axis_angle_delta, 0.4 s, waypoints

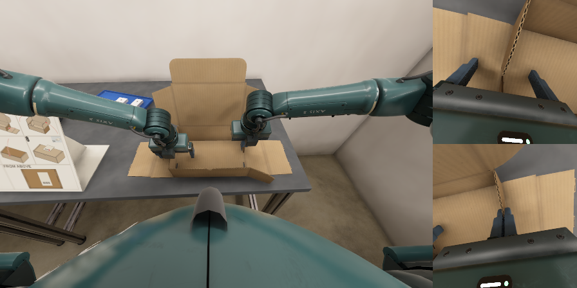R 469 -115 56, 28 -1 -96, 0 -100 1, 2. L 456 129 18, 26 -1 -96, -2 -100 0, 103. Base. Head -2 50. Camera 106 -3 483, 65 -2 -76, -3 -100 0

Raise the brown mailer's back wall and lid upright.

right position: -0.9 0.1 -1.7; rotation: -0.06 -0.99 0.10 8.5; gripper: 0.0
left position: -1.4 0.0 1.1; rotation: -0.01 -1.00 -0.05 11.3; gripper: 4.9
base: 0.0 0.0 0.0
